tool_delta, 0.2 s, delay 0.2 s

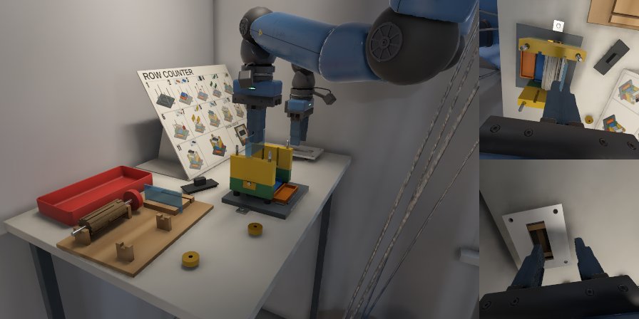R 184 263 920, 0 100 0, -50 0 -87, 48. L 38 187 669, 0 100 0, -88 0 48, 3. Base. Camera 326, 1 34 94, 100 -2 0

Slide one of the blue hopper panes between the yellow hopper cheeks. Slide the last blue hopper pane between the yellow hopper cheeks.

R500500500 L500500528500500500497 B500500500
